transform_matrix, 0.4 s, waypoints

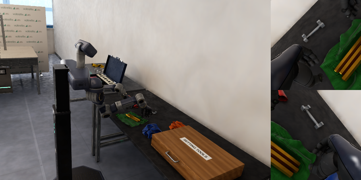R 576 -76 903, 0 0 -100, 90 44 -1, 30, tips 15 24 124, 21 69 125, 4 69 125, -13 70 122, -28 72 109. L 513 115 905, -1 0 -100, -100 2 1, 30, tips 15 -25 124, 21 -69 125, 4 -70 125, -13 -70 121, -28 -72 109. Base. Camera -312 -1577 1799, 43 83 -35, 90 -43 8
right matrix: -0.441 0.898 -0.004 0.576 0.898 0.441 -0.003 -0.076 -0.001 -0.005 -1.000 0.903; gripper: 0.030; thumb: 0.015 0.024 0.124; index: 0.021 0.069 0.125; middle: 0.004 0.069 0.125; ring: -0.013 0.070 0.122; little: -0.028 0.072 0.109
left matrix: -0.020 -1.000 -0.007 0.513 -1.000 0.020 0.000 0.115 0.000 0.007 -1.000 0.905; gripper: 0.030; thumb: 0.015 -0.025 0.124; index: 0.021 -0.069 0.125; middle: 0.004 -0.070 0.125; ring: -0.013 -0.070 0.121; little: -0.028 -0.072 0.109
base: 0.000 0.000 0.000

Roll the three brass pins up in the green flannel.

right matrix: -0.456 0.890 0.003 0.580 0.890 0.456 -0.001 -0.080 -0.002 0.002 -1.000 0.892; middle: 0.004 0.069 0.124; little: -0.028 0.071 0.109
left matrix: -0.002 -1.000 0.001 0.518 -1.000 0.002 0.002 0.100 -0.002 -0.001 -1.000 0.890; thumb: 0.015 -0.024 0.124; little: -0.028 -0.071 0.109
